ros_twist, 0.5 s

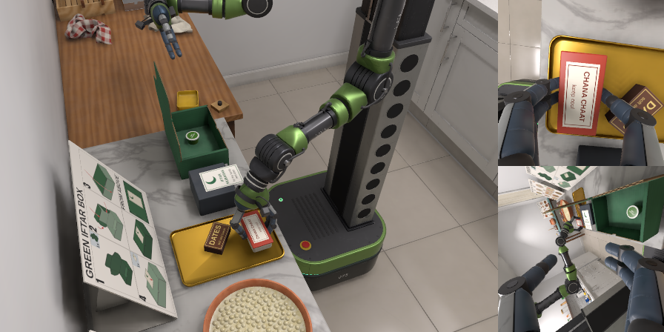R 549 -165 1119, -6 90 -44, -17 -44 -88, 71, tips 0 -45 145, 12 44 146, -12 43 146. L 489 397 862, -1 24 -97, 100 2 0, 49, tips 0 32 145, 12 -34 147, -12 -34 147. Base. Camera 753 1055 1837, -24 -65 -72, -94 35 0

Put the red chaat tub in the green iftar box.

right_twist: {linear: {x: 0.000, y: 0.000, z: 0.000}, angular: {x: 0.00, y: 0.00, z: 0.00}}
right_gripper: {position: 0.072}
right_thumb: {thumb_x: 0.000, thumb_y: 0.000, thumb_z: 0.000}
right_index: {index_x: 0.000, index_y: 0.000, index_z: 0.000}
right_middle: {middle_x: 0.000, middle_y: 0.000, middle_z: 0.000}
left_twist: {linear: {x: 0.012, y: -0.109, z: 0.135}, angular: {x: 0.01, y: 0.00, z: -0.62}}
left_gripper: {position: 0.034}
left_thumb: {thumb_x: 0.000, thumb_y: 0.000, thumb_z: 0.000}
left_index: {index_x: 0.000, index_y: 0.000, index_z: 0.000}
left_middle: {middle_x: 0.000, middle_y: 0.000, middle_z: 0.000}
cmd_vel: {linear: {x: 0.000, y: 0.000}, angular: {z: 0.000}}
